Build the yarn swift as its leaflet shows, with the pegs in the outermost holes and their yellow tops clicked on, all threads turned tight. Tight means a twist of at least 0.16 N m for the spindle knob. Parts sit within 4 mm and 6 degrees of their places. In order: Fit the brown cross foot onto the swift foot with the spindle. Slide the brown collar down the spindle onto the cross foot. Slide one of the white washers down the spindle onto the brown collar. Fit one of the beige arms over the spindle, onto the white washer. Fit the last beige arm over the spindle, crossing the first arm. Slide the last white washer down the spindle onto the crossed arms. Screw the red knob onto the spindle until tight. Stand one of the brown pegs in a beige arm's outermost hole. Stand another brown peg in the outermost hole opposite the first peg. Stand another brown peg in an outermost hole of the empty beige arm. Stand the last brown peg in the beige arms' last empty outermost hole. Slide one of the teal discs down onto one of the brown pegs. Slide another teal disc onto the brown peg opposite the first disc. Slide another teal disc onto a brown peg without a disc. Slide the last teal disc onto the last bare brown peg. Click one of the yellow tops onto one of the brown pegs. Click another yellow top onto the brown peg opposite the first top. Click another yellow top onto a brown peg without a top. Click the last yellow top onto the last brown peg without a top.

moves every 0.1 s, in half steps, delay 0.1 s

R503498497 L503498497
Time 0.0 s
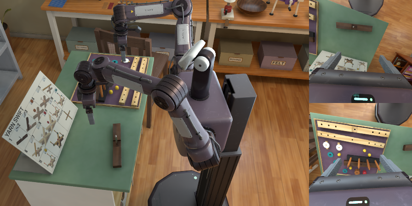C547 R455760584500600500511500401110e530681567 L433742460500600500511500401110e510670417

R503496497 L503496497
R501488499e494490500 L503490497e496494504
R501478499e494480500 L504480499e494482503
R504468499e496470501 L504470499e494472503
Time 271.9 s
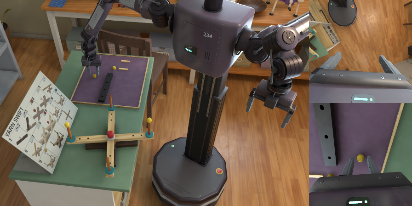C547 R406814602501600500400501494037e445680595 L590696415500600500583500444110e644621469

R504514501
R503502500499500501500
hold
R503498500500500500463
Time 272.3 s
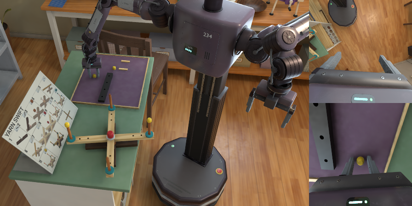C547 R406817602500600500400500494037e444681594 L590696415500600500583500444110e644621469

R503498500
hold
hold
hold
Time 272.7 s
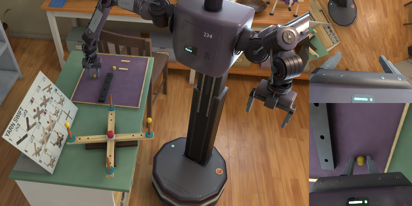C547 R406817602500600500400500494021e443681594 L590696415500600500583500444110e644621469

hold
hold
hold
R503490500
R504480496
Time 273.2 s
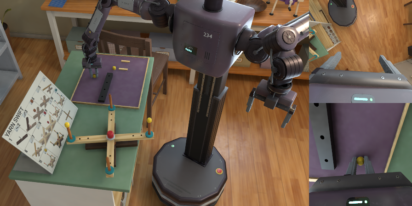C547 R406817602500600500400500494021e444681594 L590696415500600500583500444110e644621469

R511462469500498500500e520474528 Le500500500
R519446438500494500500e529464534
R525450418500492500500e521472524
R527466404500492500500
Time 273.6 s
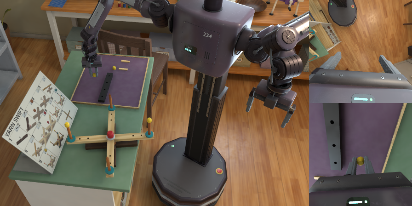C547 R409807590500600500400500491021e449674601 L590696415500600500583500444110e644621469

R529474399500490500500
R529476399500490500500
R529476402500492500500
R529474402499492499500
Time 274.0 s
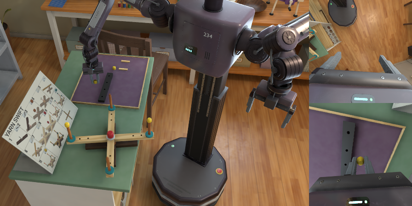C547 R414802568500600500401500484021e449674600 L590696415500600500583500444110e644621469

R529474402499492499500
R529474402500492500500
R529474399500492500500
R529474399500490500500
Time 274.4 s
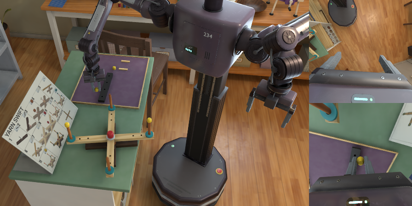C547 R420796545500600499403500477021e445677595 L590696415500600500583500444110e644621469

R529474402500490500500
R529474402500492500500
R529476402500492500500
R529476402500492500500
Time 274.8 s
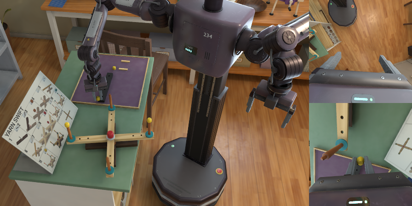C547 R425791523500600500404500471021e438682585 L590696415500600500583500444110e644621469

R529474402500492500500
R529476402500490500500e472514417
R530476401500490500500e475506411
R527474401500492500500
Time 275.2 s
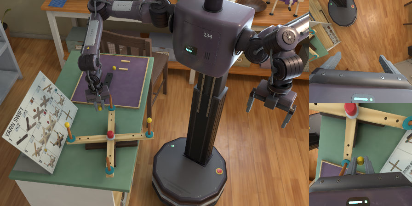C547 R431786500500600499407500464021e432685568 L590696415500600500583500444110e644621469

R529476402500492500500
R529476402500492500500
R529474402500492500500
R527474404499490501500
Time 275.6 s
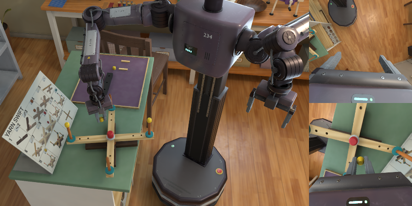C547 R436781481501600500409501459021e430687553 L590696415500600500583500444110e644621469

R529476402499490501500e513482395
R530476403500492500500e520468394
R527474404500492500500e529470396
R527476404499492501500e537466396
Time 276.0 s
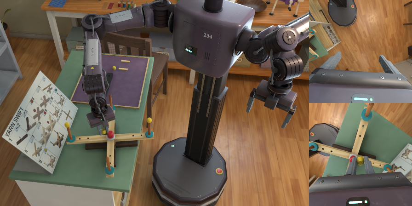C547 R442775456501600500412501452021e434682525 L590696415500600500583500444110e645621470

R526476405499492501500e546462399
R526478411499492501500e554470407
R522484423500492500500e554484419
R518490439500494500500e550496434
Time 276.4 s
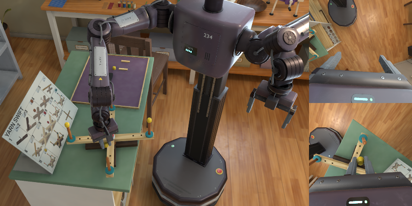C547 R447771436500600501415500447021e445675505 L590696415500600500583500444110e645621470

R512502459497496500500
R507514476
R501510490
R500502500500498500500
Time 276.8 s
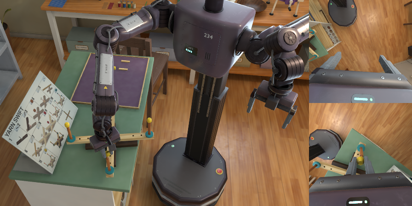C547 R449773428500600500416500445021e450676499 L590696415500600500583500444110e645621470

hold
hold
hold
R500500503
R499502501
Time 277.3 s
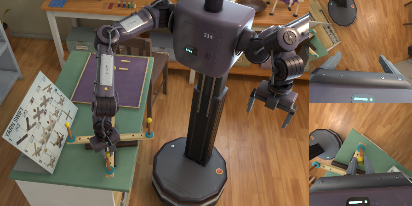C547 R449773428500600500417500445021e451677498 L590696415500600500583500444110e645621470

R497506500
R497508500
R499506504
R499504507
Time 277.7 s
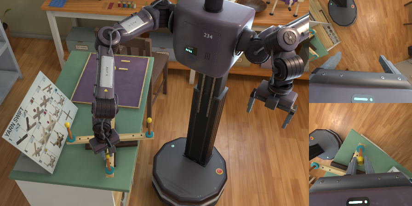C547 R449775428500600500417500445021e452678497 L590696415500600500583500444110e645621470

R499506507
R499510507
R499512504
R500510503
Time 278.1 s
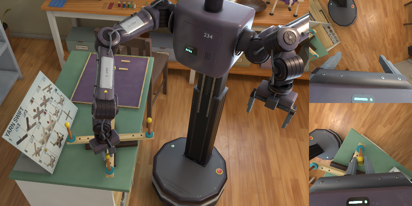C547 R449777428500600500417500445021e452679497 L590696415500600500583500444110e645621470

hold
R500500503
hold
hold
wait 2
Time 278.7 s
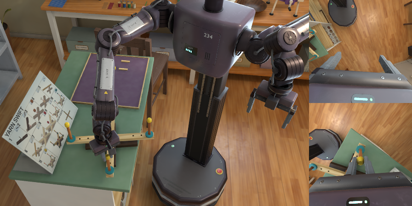C547 R449778428500600500417500445021e452679497 L590696415500600500583500444110e645621470

R499498507
hold
R497498506
hold
hold
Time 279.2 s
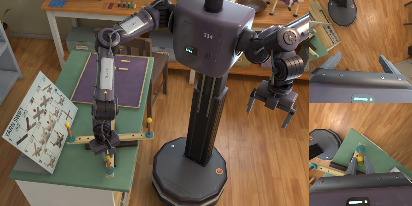C547 R448777429500600500417500445021e451679498 L590696415500600500583500444110e645621470

R500514497508500500500
R500526492514502500500
R506528491510500501500
R504524499504500501500
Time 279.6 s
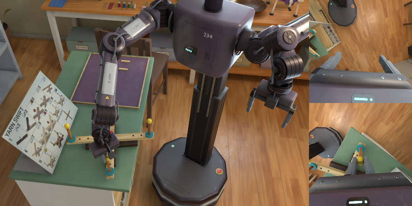C547 R448781427500600506416504445021e461684490 L590696415500600500583500444110e645621470

R501520507
R499518510
hold
R499512510
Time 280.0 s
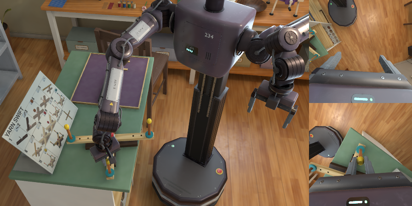C547 R449783426500600507416504445021e463685489 L591696415499600500583500444110e645621469

R500500508500500500500
R500486511497500500500
R499480516492500500500
R497474520487500499500
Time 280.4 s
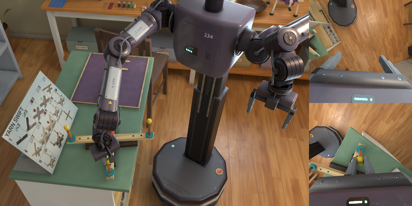C547 R448781427500600505416503445021e456682493 L590696414500600500583501444110e645621469

R499470516490500499500
R501472507
R503484503
hold
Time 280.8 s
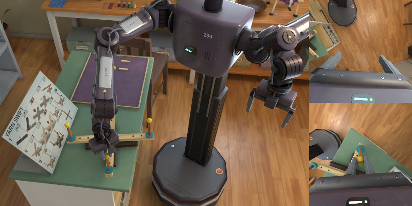C547 R448775429500600499416500445021e451678498 L590696415500600500583500444110e645621470

hold
hold
hold
hold
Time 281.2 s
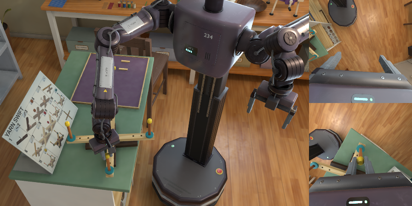C547 R448775428500600500416500445021e451678498 L590696414500600500583501444110e645621470

hold
hold
hold
hold
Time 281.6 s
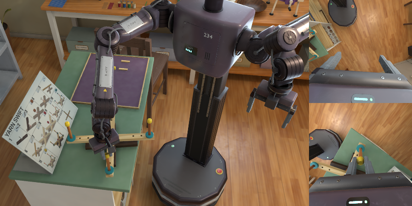C547 R448775428500600500416500445021e451678498 L590696415500600500583500444110e645621470

hold
hold
hold
R499506504
R499514504
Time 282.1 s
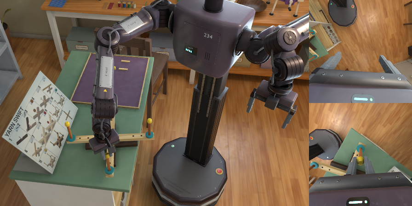C547 R448775428500600500416500445021e451679498 L590696415500600500583500444110e645621470

R504512504
R509506506500500500513
hold
hold
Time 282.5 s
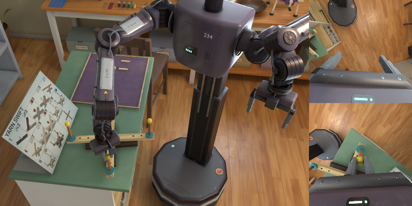C547 R449778429500600500416500445021e451680498 L590696415500600500583500444110e645621470

hold
hold
hold
hold
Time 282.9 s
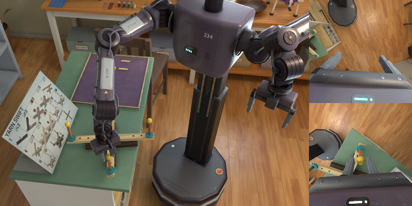C547 R449778429500600500416500445034e451680498 L590696415500600500583500444110e645621470

hold
R501480504
R499462510
R489456540500510500500
R478460574500522500503
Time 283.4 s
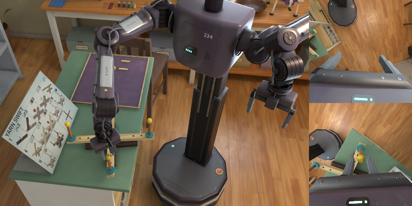C547 R449773430500600500416500446034e447676502 L590696414500600500583501444110e645621470

R471476598499528499500
R472494606499528499500
R473504608500530500500
R474504606501530499500
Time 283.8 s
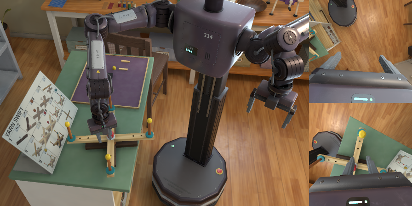C547 R443769451500600499406500465037e435675524 L590696415500600500583500444110e645621470

R476504605501530499500
R479504605501530501500
R481502608501530501500
R480502609501530499500
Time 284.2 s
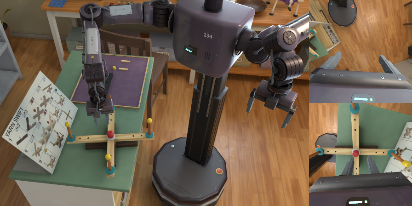C547 R438770475499600499401499488037e430676547 L590696415500600500583501444110e645621469

R480504609501530499500
R481504608500530500500
R484502608500530500500
R487502608500530500500
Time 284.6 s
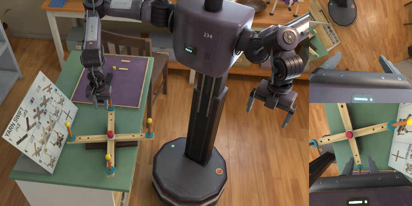C547 R434771499500600499401500511037e433678572 L590696415500600500583500444110e645621469

R489504606500532500500
R490504608501530499500
R490504608501530499500
R491508606501530501500e565514588
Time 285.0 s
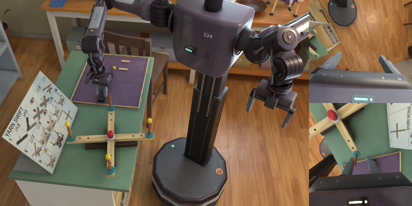C547 R432772523500600499406501535037e444679594 L590696415500600500583500444110e644621469

R494518606501530501500
R497526603500530500500e566500567
R497532603500528500500e564488557
R497534600500528500500
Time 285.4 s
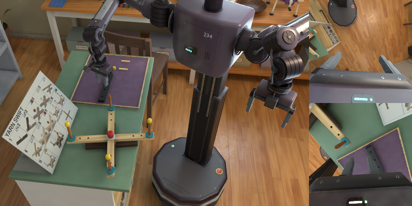C547 R430775543500600500415500553037e456680607 L590696415500600500583500444110e644621469

R498536602500528500500
R500538600500528500500e558496535
R501536599501528501500e554498530
R503536600501528501500e548496525
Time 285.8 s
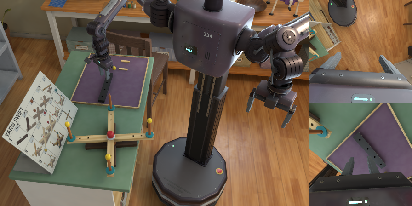C547 R430785568500600500431500572037e472678618 L590696415500600500583500444110e644621469

R504538602500528500500e544496521
R505538600500528500500e541502518
R505536600500528500500e537504514
R508536600500528500500e530504510
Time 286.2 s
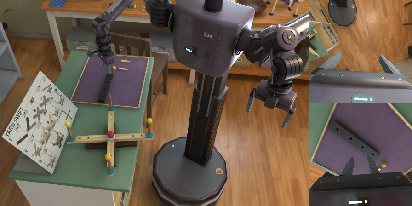C547 R431793588500600500446500584037e479678621 L590696415500600500583500444110e644621469

R510536599501528501500e528508508
R510536596500528503500e524516507
R509534585499524501500e516518504
R508530569500520500500e510518501
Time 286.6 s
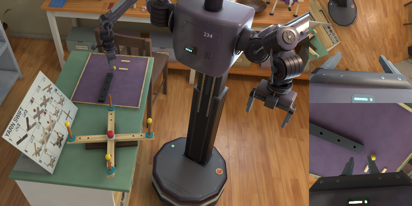C547 R433802612500600500468500595037e486682623 L590696415500600500583500444110e644621469

R505526549501514501500
R505524532501508501500
R504514516
R503504503500502500500
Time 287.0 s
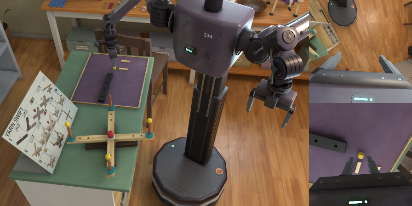C547 R434808622500600500476500597037e486685623 L590696415500600500583500444110e644621469

R501498499
hold
hold
hold
R504498499
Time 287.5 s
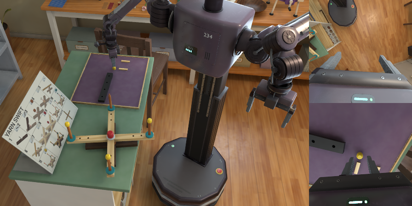C547 R434808622500600500477500597037e486685623 L590696415500600500583500444110e644621469

R504498496
hold
hold
hold
R501510499
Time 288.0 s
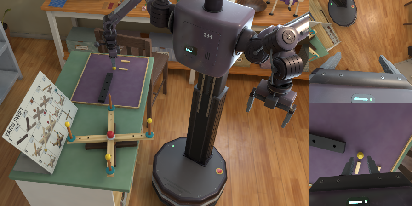C547 R434808622500600500477500597037e486685623 L590696415500600500583500444110e644621469

R501520499
R501526501
R501528501
R503526500
